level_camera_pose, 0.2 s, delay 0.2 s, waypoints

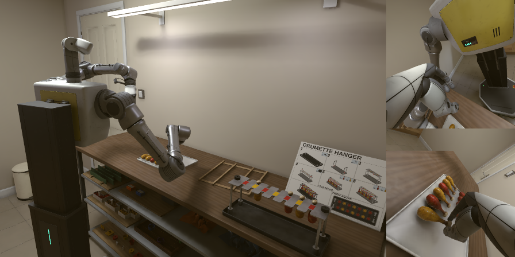R -109 630 1535, 16 97 18, -76 0 65, 7, tips 16 34 134, 17 66 135, 7 49 68, -12 47 60. L -373 303 1455, 0 100 0, -27 0 96, 35, tips 14 -25 134, 25 -77 136, 7 -76 135, -11 -44 71. Base. Camera 691, 0 27 96, 100 -2 0
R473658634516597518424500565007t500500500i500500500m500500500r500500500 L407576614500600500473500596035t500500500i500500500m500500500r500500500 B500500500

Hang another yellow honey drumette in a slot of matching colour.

R472652633529589535424499565000t501510497i501491497r500499500 L407576614500600500474500596036r500500499
